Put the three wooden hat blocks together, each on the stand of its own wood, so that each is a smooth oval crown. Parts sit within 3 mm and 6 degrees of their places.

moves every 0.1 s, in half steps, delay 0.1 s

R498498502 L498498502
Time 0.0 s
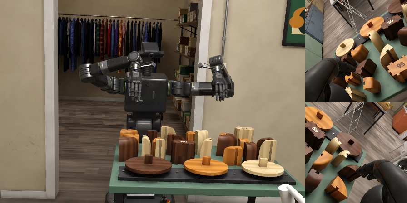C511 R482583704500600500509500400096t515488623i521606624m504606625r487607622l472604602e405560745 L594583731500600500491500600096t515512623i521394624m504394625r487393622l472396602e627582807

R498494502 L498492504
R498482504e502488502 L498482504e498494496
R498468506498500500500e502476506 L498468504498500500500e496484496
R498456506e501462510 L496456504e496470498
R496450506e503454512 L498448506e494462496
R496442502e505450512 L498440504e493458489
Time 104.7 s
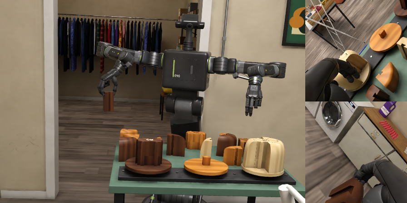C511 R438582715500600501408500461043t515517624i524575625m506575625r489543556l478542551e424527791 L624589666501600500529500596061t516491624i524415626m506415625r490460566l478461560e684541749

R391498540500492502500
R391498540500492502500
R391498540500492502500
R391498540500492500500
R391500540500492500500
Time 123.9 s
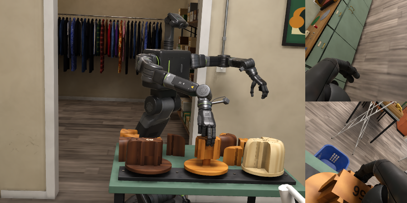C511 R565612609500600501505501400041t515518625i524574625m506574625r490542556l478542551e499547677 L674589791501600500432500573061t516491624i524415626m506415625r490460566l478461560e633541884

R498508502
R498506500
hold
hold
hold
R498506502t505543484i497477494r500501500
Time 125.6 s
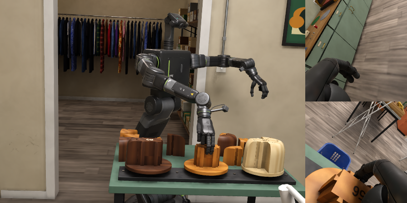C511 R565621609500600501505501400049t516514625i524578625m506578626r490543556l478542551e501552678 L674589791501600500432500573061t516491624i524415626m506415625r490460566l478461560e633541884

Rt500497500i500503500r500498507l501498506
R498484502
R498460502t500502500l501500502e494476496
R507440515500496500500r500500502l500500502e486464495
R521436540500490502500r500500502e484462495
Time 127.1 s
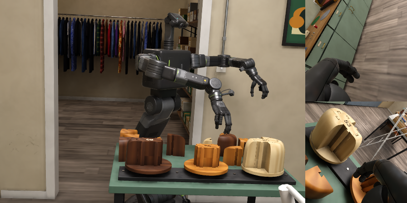C511 R588608650495600496533498406074t515502625i524591626m506591626r490540566l479539560e505542678 L674589791501600500432500573061t516491624i524415626m506415625r490460566l478461560e633541884

R555506604498478502500e553502516
R557508604498478502500e561500520 Le500504500
R551516598498480502500e560506524
R548522588496482500500
R532540562498486502500
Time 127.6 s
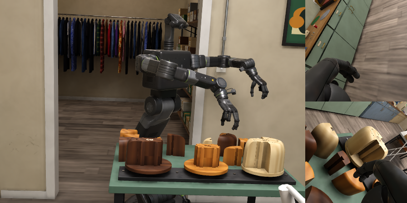C511 R603610676494600492550497413074t515502625i524591626m506591626r490540566l479539560e519542683 L674589791501600501432500573061t516491624i524415626m506415625r490460566l478461560e633541884

R516540531
R502528506
hold
R496502500
hold
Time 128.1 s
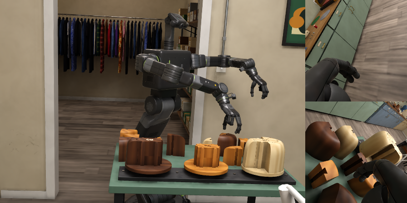C511 R609618686493599491557496418074t515502625i524591626m506591626r490540566l479539560e525548686 L674589791501600500432500573061t516491624i524415626m506415625r490460566l478461560e633541884

hold
R498520498
R498544498t500502500i500498500m500498500
R498564498500502498500t500504500i500496500m500495500e513534511
R498562500t500504500
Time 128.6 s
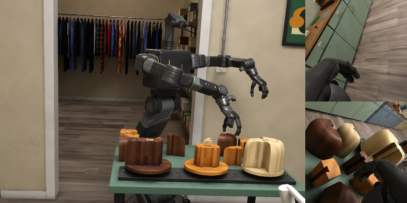C511 R609623686493599491557496418073t515502625i524591626m506591626r490540566l479539560e526550686 L674589791501600500432500573061t516491624i524415626m506415625r490460566l478461560e633541884

R498550500t500504500i500496500m500495500
R498534502t499504500i500496500m500495500
R498514500t499504500i500496500m500495500
Rt500504500i500496500m500494500
Rt500504500i500496500m500494500
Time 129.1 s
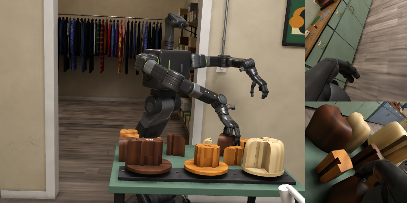C511 R609634686494599491556496417060t515508625i524585626m506583626r490540566l479539560e527557688 L674589791501600500432500573061t516491624i524415626m506415625r490460566l478461560e633541884

Rt500504500i500495500m500494500
Rt500504500i500495500m500499500
Rt500499500i500495500m500500499
Rt500507499i500497499m500495498
Rt502525496i499489498m500486496r500501498l500501498
Rt503541489i498482496m499480494r500500497l501500497
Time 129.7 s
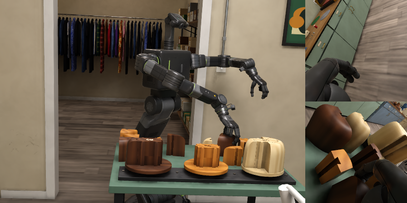C511 R609634686494599491556495417052t515511624i524579625m506578625r490540566l479539560e527557688 L674589791501600500432500573061t516491624i524415626m506415625r490460566l478461560e633541884

Rt504544487i498479496m499478493
Rt504545486i498477496m499477493r500500497l501500497
Ri498477495m500476492r500500497
Rl500500498
Rr500500497l500500498
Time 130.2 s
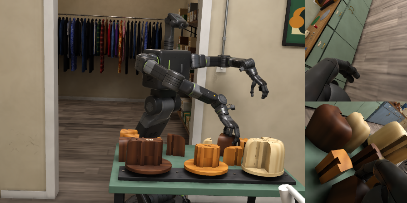C511 R609634686494599491556496417049t515513624i524578625m506577625r490540561l479539555e527557688 L674589791501600500432500573061t516491624i524415626m506415625r490460566l478461560e633541884

hold
Rr500501497l500501498
hold
R496496500
Rt505545485r500501498l500501498
R496484498
R496460498
R492428493r499502499l500501499e491458487
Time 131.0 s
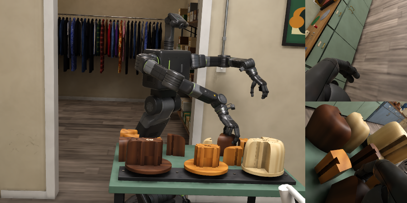C511 R609633686494599491556496417049t515513624i524578625m507577625r490541557l478541551e527556688 L674589791501600500432500573061t516491624i524415626m506415625r490460566l478461560e633541884

R485402491500502500500e483442483
R473386480500504500500e469434478
R460388471500506500500e460438477
R447398460500508500500e446444476 Le500500500
R439408452500512500500e437448478
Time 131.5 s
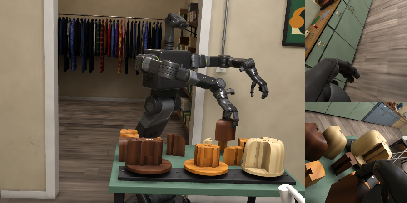C511 R603608681494599490553495415049t516513624i524578625m507577625r489543556l478542550e520543683 L674589791501600500432500573061t516491624i524415626m506415625r490460566l478461560e633541884

R430424445500512500500e429456479
R422432438500514500500
R416442434500514500500
R413452432500516500500
R409462429500516502500e418484492
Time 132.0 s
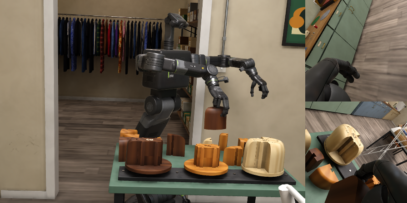C511 R585592666494599491543495410049t516513624i524578625m507577625r489543556l478542550e502533678 L674589791501600500432500573061t516491624i524415626m506415625r490460566l478461560e633541884

R409470427500516500500e418488496
R409478427498516500500e418492500
R407484427498516500500e422502502
R405486427500516502500e427506505
R405490425500516500500e427502509
